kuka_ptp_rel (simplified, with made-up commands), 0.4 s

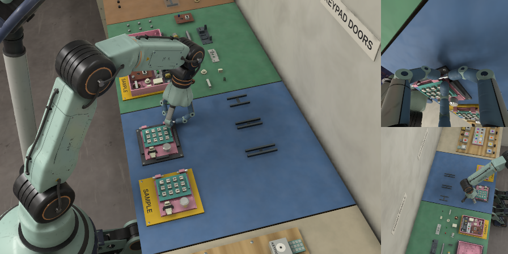R joints -32 15 95 -4 77 97, 364 219 16, -30 -12 -95, 45 -89 -3, 18, tips 0 -17 133, 14 9 132, -15 9 132. Torso joints 25. Base. Camera 288 -640 936, 10 66 -74, 97 -22 -6

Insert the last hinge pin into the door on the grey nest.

PTP_REL {A1 3.16, A2 0.55, A3 -0.31, A4 7.21, A5 3.16, A6 -7.03}
GRIP(18.5)
